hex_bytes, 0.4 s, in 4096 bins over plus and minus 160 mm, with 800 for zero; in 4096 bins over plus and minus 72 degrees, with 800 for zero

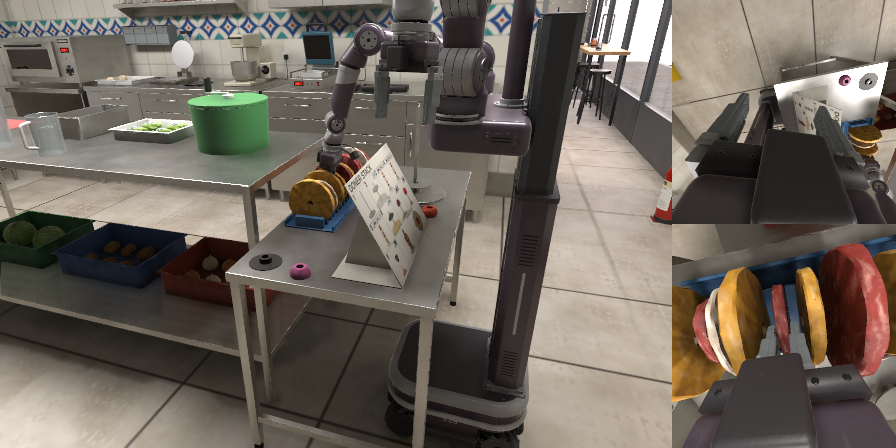R -42 526 1496, -14 99 6, 33 -1 94, 19. L 121 160 832, -6 99 -8, -75 1 67, 94. Base. Camera 1328, -1 41 91, 100 3 0

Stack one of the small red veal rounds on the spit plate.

80480081D808801801FFF800800800800800800000800800800
